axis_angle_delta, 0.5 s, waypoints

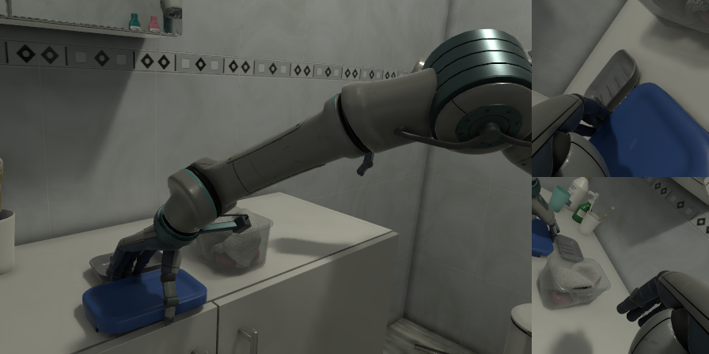R 521 106 995, 18 11 -98, 82 53 21, 70, tips 15 5 122, 21 90 123, 4 90 123, -13 91 120, -28 91 104. L 619 497 817, 5 21 -98, -98 18 -1, 93, tips 15 19 117, 21 -112 114, 4 -111 119, -13 -112 116, -28 -103 98. Camera 107 865 1167, 60 -76 -24, -77 -63 6

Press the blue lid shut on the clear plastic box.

right position: 0.1 0.1 0.0; rotation: -0.57 0.82 -0.05 0.1; gripper: 7.0; thumb: 0.0 0.0 0.0; index: 0.0 0.0 0.0; middle: 0.0 0.0 0.0; ring: 0.0 0.0 0.0; little: 0.0 0.0 0.0
left position: 0.0 0.0 2.8; rotation: -0.08 0.42 -0.90 1.1; thumb: 0.1 -3.5 0.6; index: 0.0 2.2 0.6; middle: 0.0 1.0 0.2; ring: 0.0 0.9 0.3; little: 0.0 0.0 0.0
